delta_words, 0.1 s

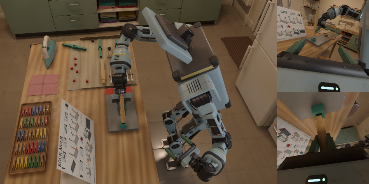R -73 1248 906, 10 71 -70, 99 0 14, 26. L 214 1198 680, -66 1 75, 75 0 66, 110. Base. Camera 1384, 1 76 65, 100 -2 0

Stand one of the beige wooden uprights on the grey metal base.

R down 1 close 26 L right 0 B500500500
